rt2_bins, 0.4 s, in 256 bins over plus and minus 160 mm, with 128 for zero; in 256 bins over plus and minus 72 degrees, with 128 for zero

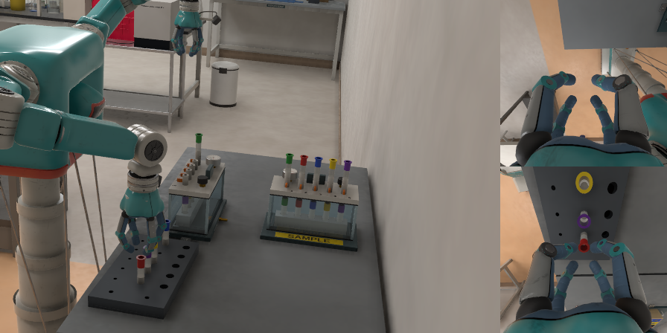R 349 -408 936, -1 0 -100, 61 -79 0, 30, tips 0 -21 123, 22 0 123, 0 22 123, -21 0 123. L 321 439 1170, -1 0 -100, 62 -78 0, 36, tips 0 25 123, 25 0 123, 0 -25 123, -25 0 123. Base. Camera 564 -1541 1555, -1 93 -36, 100 4 8

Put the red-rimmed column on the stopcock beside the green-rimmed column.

0 128 129 119 128 127 128 194 128 128 128 128 128 128 128 128 128 128 128 128 128 128 128 128 128 128 182 128 128 128 128 128 128 128 128 128 128 128 128 128 128 128
